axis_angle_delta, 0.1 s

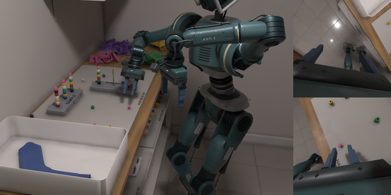R 418 -142 89, 37 33 -87, 68 -74 1, 33. L 428 311 278, 0 0 -100, 0 -100 0, 110. Base. Camera 942 1213 805, -37 -81 -46, -91 41 1

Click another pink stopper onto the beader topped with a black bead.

right position: 0.9 2.2 -2.3; rotation: 0.11 -0.02 -0.99 4.5
left position: 0.0 0.0 0.0
